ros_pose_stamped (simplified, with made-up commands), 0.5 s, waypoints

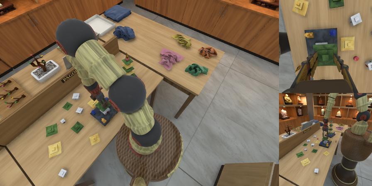R 457 -137 905, -1 -1 -100, 97 -23 0, 57. Base. Camera 6 130 1829, 21 -45 -87, -90 -43 0
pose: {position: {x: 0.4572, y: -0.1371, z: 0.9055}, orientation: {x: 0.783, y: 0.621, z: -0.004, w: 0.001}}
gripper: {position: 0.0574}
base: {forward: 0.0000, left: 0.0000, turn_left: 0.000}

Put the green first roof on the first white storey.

pose: {position: {x: 0.4446, y: -0.1166, z: 0.8785}, orientation: {x: 0.777, y: 0.630, z: -0.005, w: -0.003}}
gripper: {position: 0.0483}
base: {forward: 0.0001, left: 0.0001, turn_left: 0.000}
